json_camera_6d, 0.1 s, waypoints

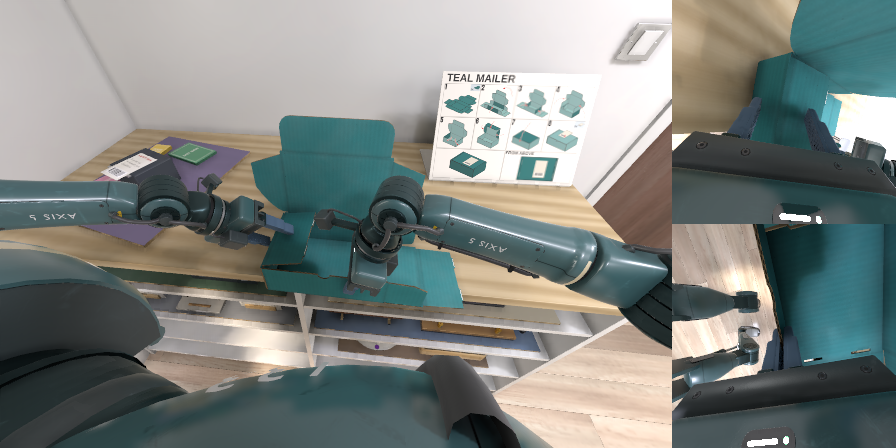R 26 115 479, -25 66 70, 12 -70 70, 3. L -124 23 533, 60 26 75, 79 -36 -50, 60. Base. Head 22 45. Camera 473, 0 -71 -71
{"right": {"position": [0.026, 0.115, 0.479], "rotation": [-0.960, -0.261, -0.097, 0.119, -0.701, 0.703], "gripper": 0.003}, "left": {"position": [-0.124, 0.023, 0.533], "rotation": [-0.138, -0.894, 0.425, 0.785, -0.361, -0.504], "gripper": 0.060}, "base": [0.000, 0.000, 0.000], "head": [0.380, 0.786]}

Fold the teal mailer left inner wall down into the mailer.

{"right": {"position": [0.025, 0.114, 0.478], "rotation": [-0.961, -0.257, -0.100, 0.112, -0.697, 0.709], "gripper": 0.000}, "left": {"position": [-0.117, 0.028, 0.544], "rotation": [-0.068, -0.921, 0.384, 0.904, -0.220, -0.366], "gripper": 0.060}, "base": [0.000, 0.000, 0.000], "head": [0.377, 0.785]}
